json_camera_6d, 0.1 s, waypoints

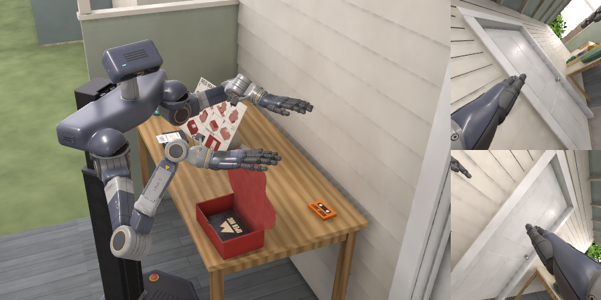R 82 82 1436, 64 70 32, 76 -49 -44, 30, tips 55 104 74, 27 144 97, 4 154 102, -17 145 98, -39 121 87. L 219 -82 1700, 50 86 6, -60 30 74, 29, tips 56 -104 74, 27 -143 97, 4 -153 102, -18 -145 97, -39 -123 85. Base. Camera 2085, 0 -85 -52
{"right": {"position": [0.082, 0.082, 1.436], "rotation": [0.151, -0.518, 0.842, 0.755, -0.489, -0.436], "gripper": 0.030, "thumb": [0.055, 0.104, 0.074], "index": [0.027, 0.144, 0.097], "middle": [0.004, 0.154, 0.102], "ring": [-0.017, 0.145, 0.098], "little": [-0.039, 0.121, 0.087]}, "left": {"position": [0.219, -0.082, 1.700], "rotation": [-0.624, 0.411, -0.665, -0.598, 0.296, 0.744], "gripper": 0.029, "thumb": [0.056, -0.104, 0.074], "index": [0.027, -0.143, 0.097], "middle": [0.004, -0.153, 0.102], "ring": [-0.018, -0.145, 0.097], "little": [-0.039, -0.123, 0.085]}, "base": [0.000, 0.000, 0.000]}

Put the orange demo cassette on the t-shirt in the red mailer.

{"right": {"position": [0.083, 0.082, 1.436], "rotation": [0.156, -0.524, 0.837, 0.758, -0.480, -0.442], "gripper": 0.029, "thumb": [0.055, 0.104, 0.074], "index": [0.027, 0.143, 0.096], "middle": [0.004, 0.153, 0.102], "ring": [-0.017, 0.144, 0.097], "little": [-0.040, 0.124, 0.083]}, "left": {"position": [0.221, -0.082, 1.700], "rotation": [-0.614, 0.408, -0.676, -0.609, 0.300, 0.734], "gripper": 0.029, "thumb": [0.061, -0.100, 0.077], "index": [0.026, -0.141, 0.100], "middle": [0.004, -0.152, 0.103], "ring": [-0.018, -0.145, 0.098], "little": [-0.040, -0.123, 0.085]}, "base": [0.000, 0.000, 0.000]}
